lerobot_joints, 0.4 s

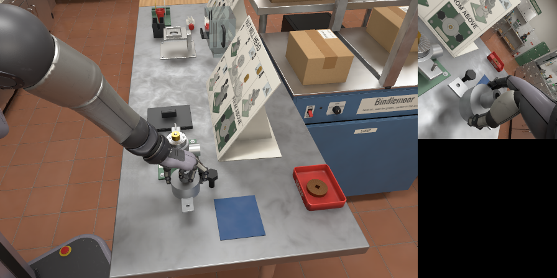R joints 154 41 -13 132 37 37 -51, 413 -311 902, 0 0 -100, 87 -50 0, 63, tips 13 2 105, 20 78 105, 5 78 105, -8 35 47. Torso joints 781. Base. Camera 170 -750 1491, 43 60 -68, 81 -59 -1
{"j1.pos": 154.2, "j2.pos": 41.1, "j3.pos": -12.5, "j4.pos": 131.7, "j5.pos": 36.6, "j6.pos": 36.9, "j7.pos": -51.2, "grip.pos": 78, "thumb_x.pos": 12.9, "thumb_y.pos": 2.2, "thumb_z.pos": 104.5, "index_x.pos": 20.2, "index_y.pos": 77.5, "index_z.pos": 105.4, "middle_x.pos": 4.8, "middle_y.pos": 77.7, "middle_z.pos": 105.2, "ring_x.pos": -8.2, "ring_y.pos": 35.3, "ring_z.pos": 47.4, "t1.pos": 780.9, "forward.pos": 0.0, "left.pos": 0.0, "turn_left.pos": 0.0}

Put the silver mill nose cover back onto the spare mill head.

{"j1.pos": 158.7, "j2.pos": 20.7, "j3.pos": -2.7, "j4.pos": 131.8, "j5.pos": 63.1, "j6.pos": 29.7, "j7.pos": -55.4, "grip.pos": 59, "thumb_x.pos": 13.9, "thumb_y.pos": 26.3, "thumb_z.pos": 103.5, "index_x.pos": 19.0, "index_y.pos": 66.1, "index_z.pos": 105.6, "middle_x.pos": 4.8, "middle_y.pos": 64.6, "middle_z.pos": 104.2, "ring_x.pos": -8.2, "ring_y.pos": 35.6, "ring_z.pos": 47.0, "t1.pos": 781.0, "forward.pos": 0.2, "left.pos": -0.1, "turn_left.pos": 0.0}
